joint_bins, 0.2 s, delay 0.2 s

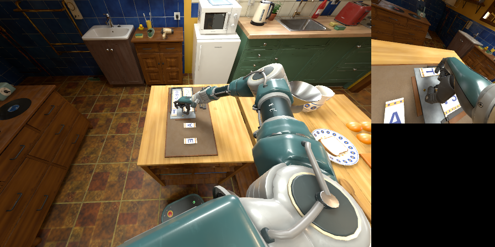R joints 83 43 -130 68 12 21 93, 623 -198 47, 0 31 -95, 82 55 18, 27, tips 17 18 106, 16 76 108, 6 44 74, -10 41 66, -21 39 59. Torso joints 833. Base. Head -22 56. Camera 121 -31 682, 52 -21 -83, -38 -93 0

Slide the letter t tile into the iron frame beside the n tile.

118 115 140 93 101 185 113 71 128 128 128 128 128 128 128 128 128 128 128 128 128 128 128 128 128 128 128 128 128
